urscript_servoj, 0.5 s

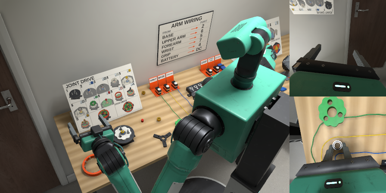R joints 35 68 -80 133 -130 58 -12, 321 -231 835, 5 29 -96, 98 -18 0, 31. L joints -1 28 61 141 -100 78 -22, 401 467 1265, 97 -23 -7, 24 95 19, 110. Torso joints 721. Base. Camera -191 769 1996, 50 -52 -69, -72 -70 1
servoj([0.6174, 1.1936, -1.3982, 2.3214, -2.2656, 1.0080, -0.2100]) # right
rq_move(184) # right
servoj([-0.0144, 0.4909, 1.0732, 2.4654, -1.7426, 1.3591, -0.3816]) # left
rq_move(0) # left
set_torso([0.721])
set_base([0.000, 0.000, 0.0000])

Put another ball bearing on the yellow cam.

servoj([0.7456, 0.8727, -1.3171, 2.3330, -2.2596, 1.3363, 0.1388]) # right
rq_move(207) # right
servoj([-0.0140, 0.4922, 1.0749, 2.4657, -1.7413, 1.3600, -0.3803]) # left
set_base([0.000, 0.000, -0.0004])
